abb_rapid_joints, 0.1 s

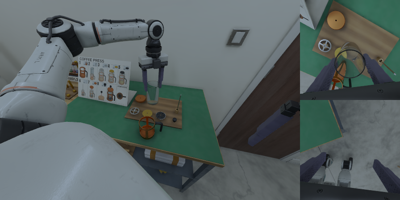R joints 115 34 -93 101 -67 97 -112, 422 -127 235, 0 0 -100, 0 -100 0, 128. L joints 124 55 -118 88 108 -91 93, 491 360 192, 1 1 -100, 90 -43 1, 72. Torso joints 365. Base. Head 42 40. Camera 133 57 492, 57 51 -64, 67 -74 0
T_ROB_R: MoveAbsJ [115.1,33.7,-93.1,100.9,-67.2,96.7,-111.9], vmax, fine, tool0;
T_ROB_R: g_MoveTo 128.0;
T_ROB_L: MoveAbsJ [124.1,54.9,-118.3,88.1,108.0,-90.8,93.3], vmax, fine, tool0;
T_ROB_L: g_MoveTo 72.4;
Set_torso [365.0];
Set_base [0.0,0.0,0.0];
Set_head [42.2,40.1];

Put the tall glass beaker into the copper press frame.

T_ROB_R: MoveAbsJ [115.1,33.7,-93.1,101.0,-67.3,96.6,-111.9], vmax, fine, tool0;
T_ROB_L: MoveAbsJ [128.3,58.7,-116.7,99.8,109.6,-93.5,101.8], vmax, fine, tool0;
T_ROB_L: g_MoveTo 66.4;
Set_base [-0.1,0.0,0.0];
Set_head [42.0,40.1];
